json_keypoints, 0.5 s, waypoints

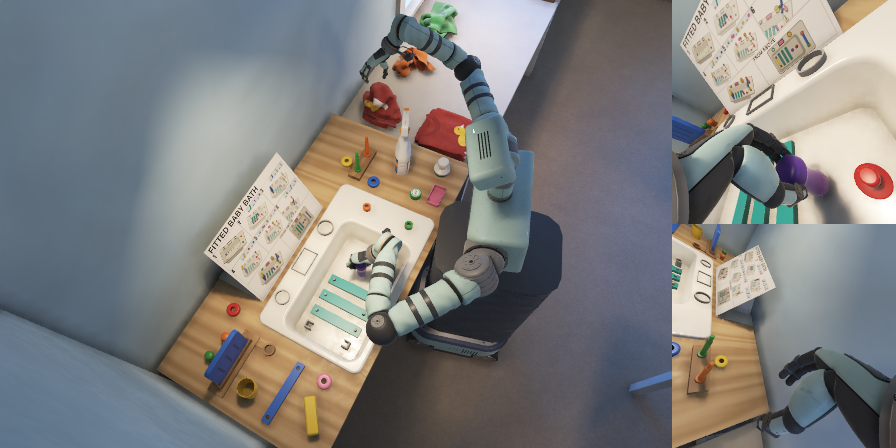R 497 -424 393, 0 0 -100, 91 42 0, 50, tips 12 8 105, 18 71 106, 3 71 105. L 432 159 85, -2 -2 -100, -97 -26 2, 33, tips 13 -15 105, 18 -61 105, 4 -60 105. Base. Camera 252 766 1597, 18 -44 -88, -97 -24 -8
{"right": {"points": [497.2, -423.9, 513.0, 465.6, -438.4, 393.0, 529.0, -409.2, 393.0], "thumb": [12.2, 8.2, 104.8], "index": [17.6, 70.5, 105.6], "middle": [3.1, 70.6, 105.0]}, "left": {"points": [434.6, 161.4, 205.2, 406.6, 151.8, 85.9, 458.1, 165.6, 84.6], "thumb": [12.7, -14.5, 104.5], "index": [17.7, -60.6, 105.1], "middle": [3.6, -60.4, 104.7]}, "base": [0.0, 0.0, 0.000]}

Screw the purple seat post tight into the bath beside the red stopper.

{"right": {"points": [497.2, -424.0, 512.9, 465.5, -438.5, 392.9, 528.9, -409.3, 393.0], "thumb": [12.2, 8.3, 104.8], "index": [17.6, 71.4, 105.6], "middle": [3.1, 70.7, 104.9]}, "left": {"points": [435.2, 161.3, 197.5, 414.4, 153.6, 78.1, 451.3, 163.5, 77.1], "thumb": [14.6, -36.8, 99.3], "index": [17.3, -47.3, 101.6], "middle": [4.0, -53.1, 102.5]}}
